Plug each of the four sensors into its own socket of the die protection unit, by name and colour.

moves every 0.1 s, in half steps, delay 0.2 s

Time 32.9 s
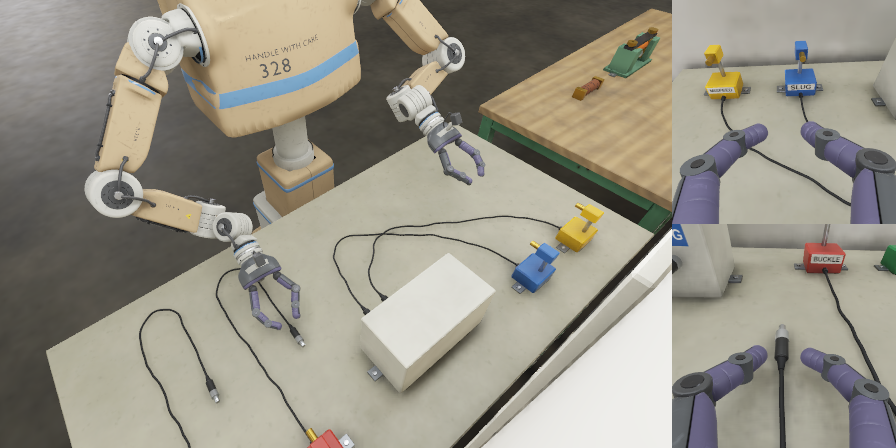C548 R467686347552542425418500443028t500478646i500522646e386626389 L577658428556542429421500438028t500523646i500478647e570629522

R503512497
R500504500
hold
hold
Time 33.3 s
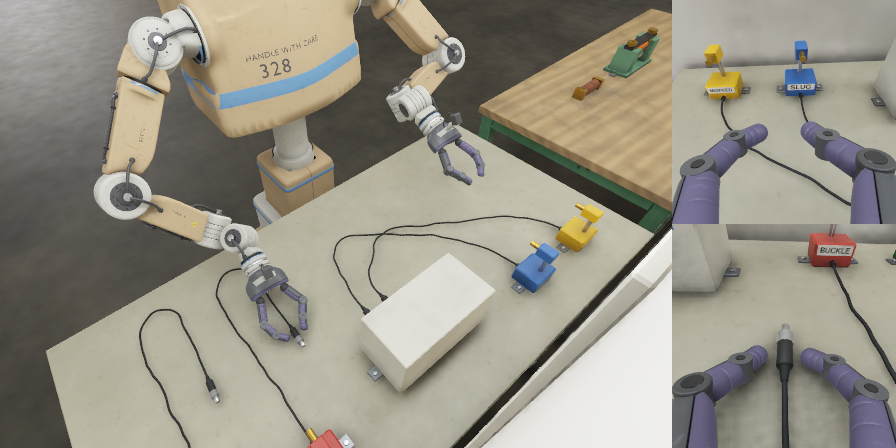C548 R469689345552542426418500442028t500478646i500522646e388627389 L577658429556542429421500438028t500523646i500478647e570629522

R498500501t500505500i500495500
hold
R498498501t500505500
Rt500506500i500495500
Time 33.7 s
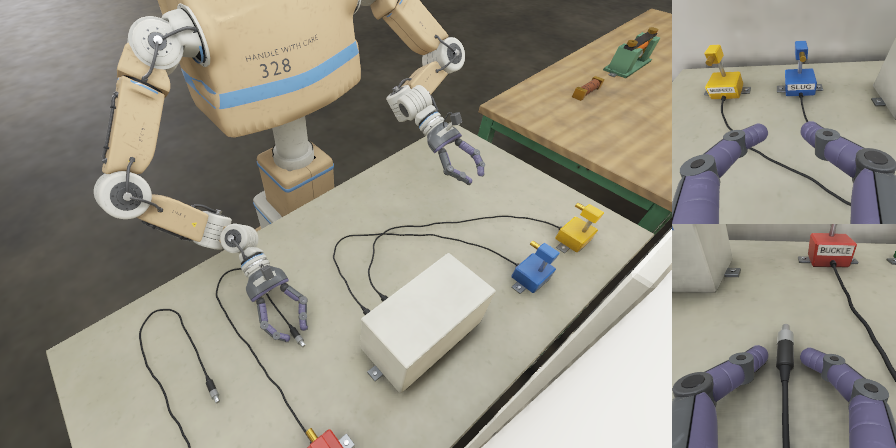C548 R469689345553542426418501442023t500480646i500520647e388627388 L577658429556542429421500438028t500522646i500478647e570629522

Rt500506500i500495500
Rt500506500i500495500
R497500503t500506499i500495500
Rt500508497i500491497
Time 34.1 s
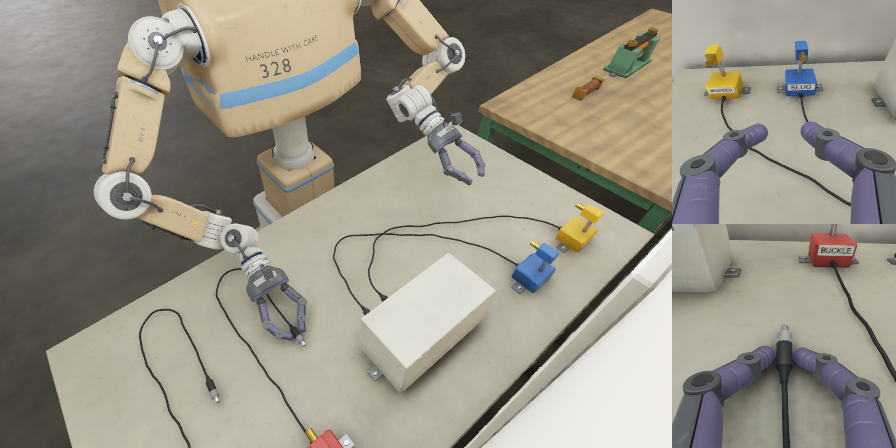C548 R469689345553542426418501442013t500485647i500514647e388627388 L577658429556542429421500438028t500522646i500478647e570629522

Rt500522489i500471484
R497498503t500533479i500456467
R501490504t500536475i500452461
R505478506
R515456508t500530481i500457469
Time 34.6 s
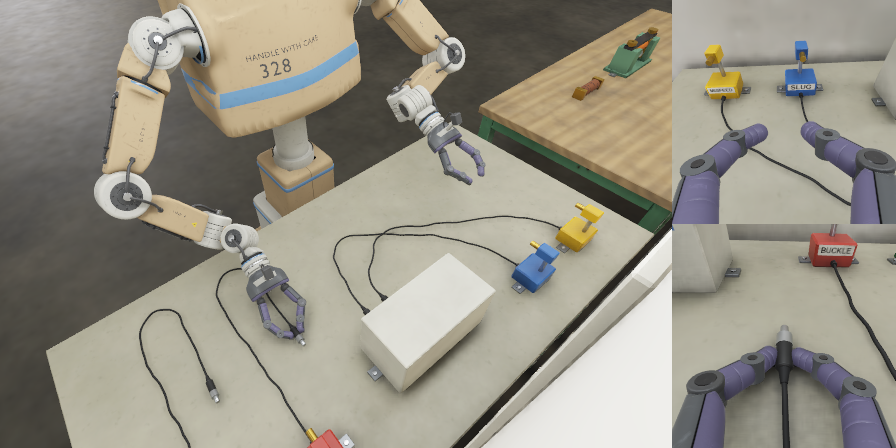C548 R469689345552542426418500442008t500488646i500512646e388627388 L577658429556542429421500438028t500522646i500478647e570629522

R523438515t500525486i500463477
R538428523t500519491i500471484e517488486
R555424532t500516493i500474487e535496486
R573442544500498500500e560516497
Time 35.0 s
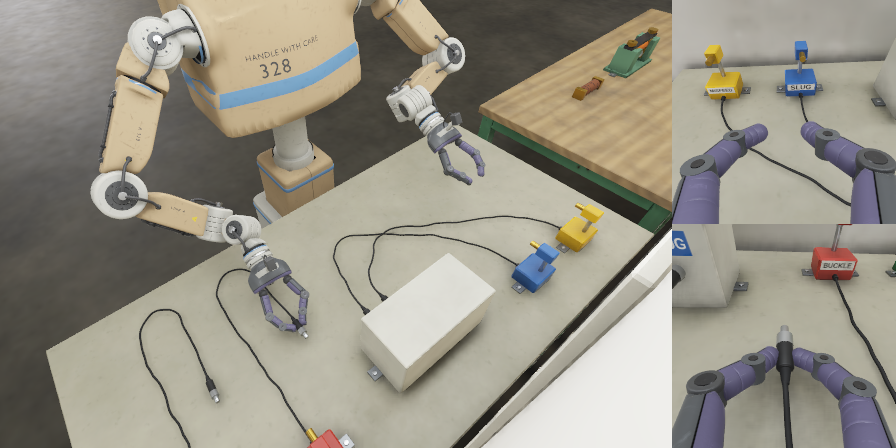C548 R473680347552543426418500442008t500488645i500513646e389624386 L577658429556542429421500438028t500522646i500478647e570629522

R582468554e579532510
R588482559500498500500e593536521
R591492559e598534530
R587498558500498500500e595528536
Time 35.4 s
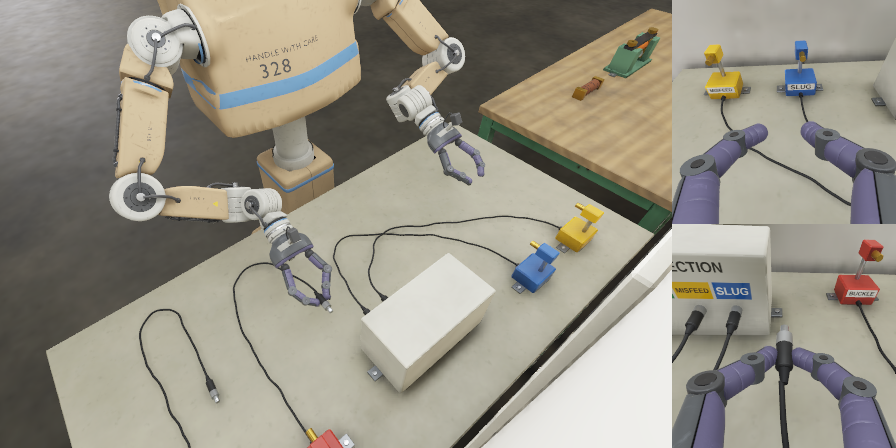C548 R490670357553543427419500441009t500487646i500513646e405629388 L577658429556542429421500438028t500522646i500478647e570629522

R588498559500498500500e592522538
R588496559501498502500e590516542
R587496558501498502500t500522489i500470483e582510546
R583502553t500525486i500465478e572506549
